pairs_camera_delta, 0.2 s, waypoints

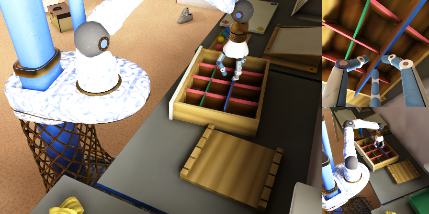R 274 -128 1196, 1 76 65, 94 22 -27, 36, tips 0 -26 147, 22 13 146, -23 13 147. Base. Camera 791, 0 -76 -65

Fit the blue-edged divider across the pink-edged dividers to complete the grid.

position x=+0 y=+12 z=+11 rotation rx=+0.0 ry=-0.1 rz=+0.2 grip=+1 thumb thumb_x=+0 thumb_y=+0 thumb_z=+0 index index_x=+0 index_y=+0 index_z=+1 middle middle_x=+0 middle_y=+1 middle_z=+0 | base forward=+0 left=+0 turn_left=+0.0
